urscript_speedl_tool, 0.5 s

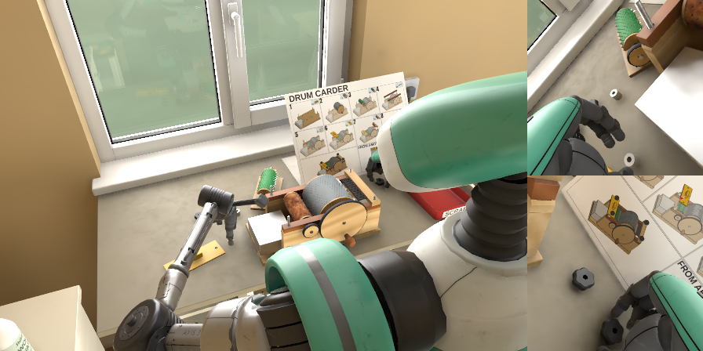R 325 791 1020, 1 100 -1, -73 2 68, 22, tips 15 21 125, 15 73 125, 6 44 73, -10 40 64, -22 40 57. L -128 759 785, -2 100 -1, 5 -1 -100, 30, tips 15 -25 124, 23 -69 125, 6 -69 125, -10 -40 66, -21 -39 60. Base. Camera 1655, -3 59 80, 100 5 0

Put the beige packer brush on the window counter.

speedl(in_tool([0.000, 0.000, -0.025, 0.00, 0.00, 0.00]), a=5) # right
rq_move(196) # right
set_thumb([0.000, 0.000, 0.000]) # right
set_index([-0.002, 0.001, 0.000]) # right
set_middle([0.000, 0.000, 0.000]) # right
set_ring([0.000, 0.000, 0.000]) # right
set_little([0.001, -0.002, 0.003]) # right
speedl(in_tool([0.000, 0.000, 0.000, 0.00, 0.00, 0.00]), a=5) # left
rq_move(176) # left
set_thumb([0.000, 0.000, 0.000]) # left
set_index([0.000, 0.000, 0.000]) # left
set_middle([0.000, 0.000, 0.000]) # left
set_ring([0.000, 0.000, 0.000]) # left
set_little([0.000, 0.000, 0.000]) # left
set_base([0.000, 0.000, 0.000])
